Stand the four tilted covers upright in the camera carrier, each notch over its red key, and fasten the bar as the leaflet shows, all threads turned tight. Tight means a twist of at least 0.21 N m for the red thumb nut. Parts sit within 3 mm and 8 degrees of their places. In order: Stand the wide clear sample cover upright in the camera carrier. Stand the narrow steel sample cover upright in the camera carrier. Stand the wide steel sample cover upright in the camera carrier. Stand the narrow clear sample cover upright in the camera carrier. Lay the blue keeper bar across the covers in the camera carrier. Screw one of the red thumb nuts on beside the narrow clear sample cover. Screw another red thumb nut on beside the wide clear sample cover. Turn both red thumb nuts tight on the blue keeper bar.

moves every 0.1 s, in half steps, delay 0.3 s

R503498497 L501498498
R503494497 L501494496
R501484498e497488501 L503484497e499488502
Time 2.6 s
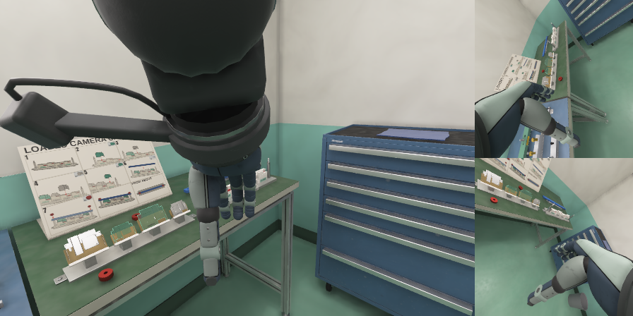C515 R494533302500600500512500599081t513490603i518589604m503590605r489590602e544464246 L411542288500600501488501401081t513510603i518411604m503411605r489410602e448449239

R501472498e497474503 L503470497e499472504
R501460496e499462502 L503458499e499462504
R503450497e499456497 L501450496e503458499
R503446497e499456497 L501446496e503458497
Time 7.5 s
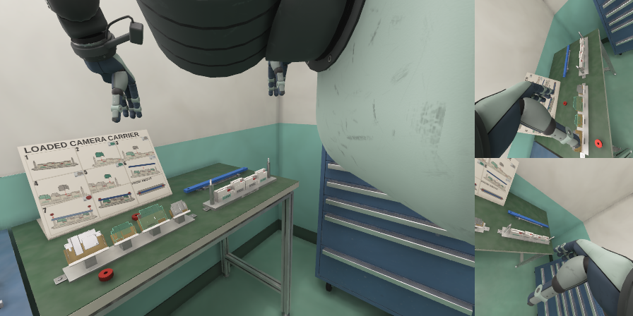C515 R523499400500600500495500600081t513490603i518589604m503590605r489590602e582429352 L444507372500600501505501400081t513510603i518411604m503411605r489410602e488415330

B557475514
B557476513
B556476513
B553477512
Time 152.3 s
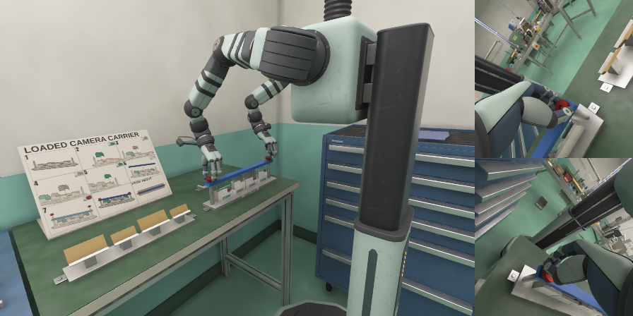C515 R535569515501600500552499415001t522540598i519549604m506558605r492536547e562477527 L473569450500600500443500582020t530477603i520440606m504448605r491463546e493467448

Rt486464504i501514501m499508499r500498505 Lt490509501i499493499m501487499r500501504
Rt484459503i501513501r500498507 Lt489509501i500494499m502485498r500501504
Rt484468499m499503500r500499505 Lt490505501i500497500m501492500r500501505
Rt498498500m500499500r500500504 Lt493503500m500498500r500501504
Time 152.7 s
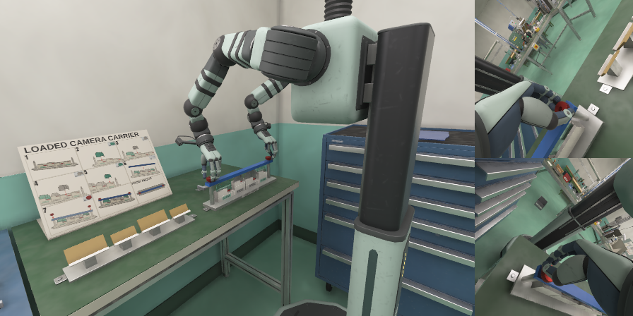C515 R535569515502600500552499415008t523537599i519553604m506562606r492536547e562477527 L472569450500600500443500582026t529480603i520438606m504444605r491464547e493467448

Rt504511501i500502500 Lt495501500i500501500m500502501r500501504
Rt506515502m500499500
Rt504509501 Lt498500500
hold
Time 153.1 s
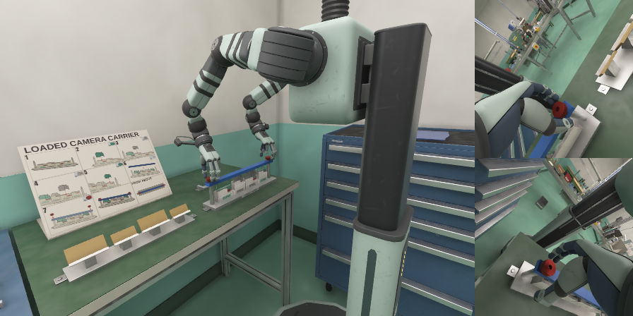C515 R533570515501600500553500415057t506497603i520565605m505568605r492534554e561477527 L471569450500600500443500582043t516488604i520433605m505432604r491465553e493466448

R501498496 L501500496
hold
R501496496 L501498496
hold
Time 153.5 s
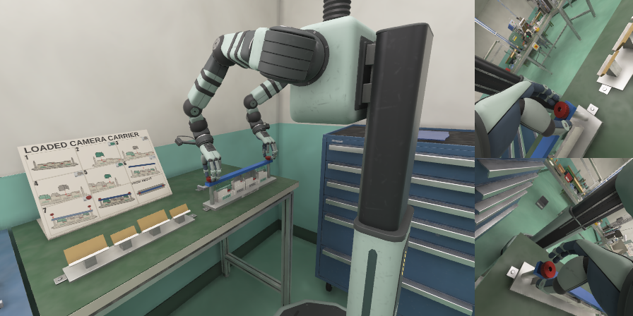C515 R533569515500600500553500415043t512511605i520566605m505567605r492534555e561477527 L472569450500600500443500582042t513488604i520433605m505433605r491466555e493466448

hold
hold
R501500498500496500500 L501500498500496500500
R501500498500480500500 L501498498500480500500
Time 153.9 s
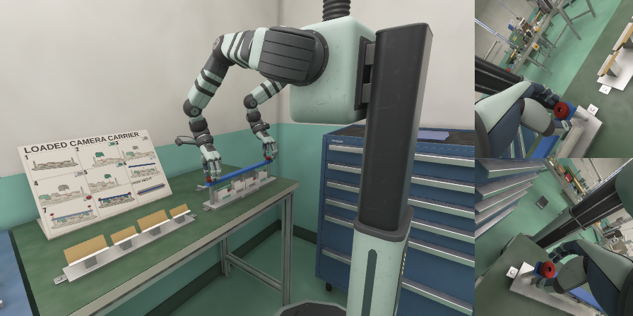C515 R533569515500600500553500415042t512512605i520566605m505567605r492534555e562477527 L472569450500600500443500582042t513488604i520433605m505433605r491466555e493466448

R501498496500460500500 L501498496500460500500
R500498494500438500500 L499500496502438501500
R499498496502422501500 L499500496502424501500e419488439
R501498496502416501500 L501500496500416500500
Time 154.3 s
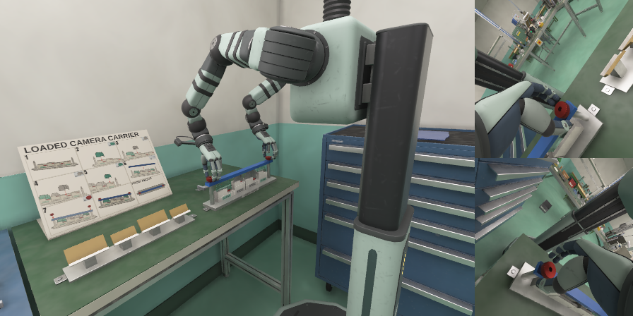C515 R534569515500600500562500422042t512512605i520566605m505567605r492534555e559476526 L472569450500600499435500576042t513488604i520433605m505433605r491466555e491466447

R503498497500416500500 L503498497499416502500
R505498497500416500500 L505498497499416502500
R504498499502418501500 L504498499502418501500
R503500499502432501500 L504498501502432501500
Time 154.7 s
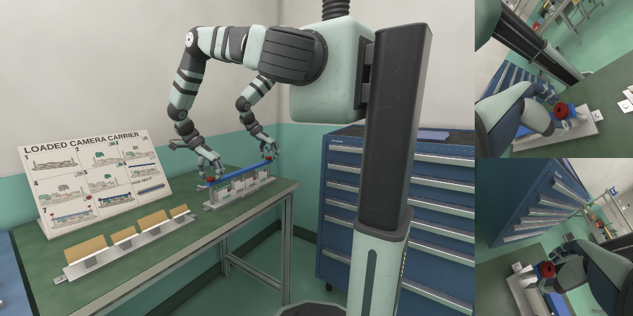C515 R533569515500600500595500469042t512512605i520566605m505567605r492534555e547471516 L472569449500600499404500527042t513488604i520433605m505433605r491466555e476463435

R503500499500450500500 L502498501500450500500
R502500501500472500500 L502498501500472500500
hold
hold
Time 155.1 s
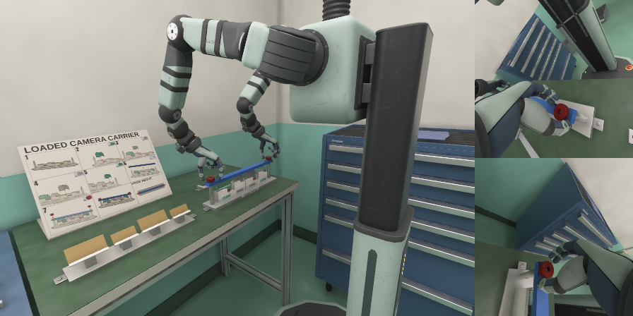C515 R533569515500600500597500524042t512512605i520566605m505567605r492534555e539466507 L472569449500600500404500472042t513488604i520433605m505433605r491466555e466459422

R504498499
hold
hold
R501500498t500501500i500499500m500498500 L501500496t500498500i500502500m500501500
